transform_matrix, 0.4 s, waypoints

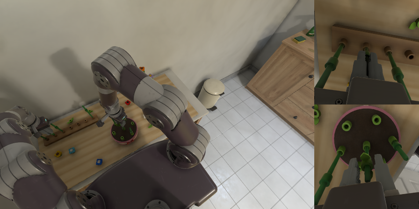R 391 -26 154, 0 0 -100, -87 -49 0, 28. L 583 360 93, 0 0 -100, 0 -100 0, 7. Base. Camera 3 -33 885, 45 -27 -85, -51 -86 0
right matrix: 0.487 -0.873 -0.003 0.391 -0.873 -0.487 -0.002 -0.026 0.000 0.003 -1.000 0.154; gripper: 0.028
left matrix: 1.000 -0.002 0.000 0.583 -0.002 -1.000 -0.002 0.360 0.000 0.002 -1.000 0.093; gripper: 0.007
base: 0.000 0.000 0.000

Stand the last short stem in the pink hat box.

right matrix: 0.487 -0.873 -0.002 0.392 -0.873 -0.487 -0.001 -0.031 -0.001 0.002 -1.000 0.177
left matrix: 1.000 -0.002 0.001 0.580 -0.002 -1.000 -0.001 0.358 0.001 0.001 -1.000 0.119; gripper: 0.000
